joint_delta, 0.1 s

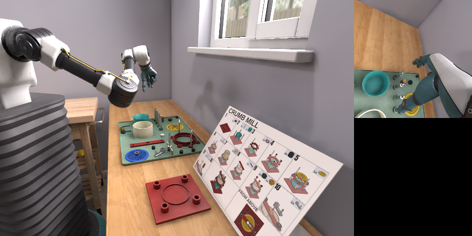R joints 13 57 117 51 -81 20, 469 -410 254, 0 0 -100, 100 4 0, 96, tips 15 -12 123, 24 105 124, 6 106 125, -10 40 66, -22 39 60. Torso joints 399. Base. Camera -582 -829 490, 91 20 -36, 22 -98 1

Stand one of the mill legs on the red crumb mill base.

R499523508515510514500t500500500i499500500m500500500r500500501l500500500 T474 B500500500
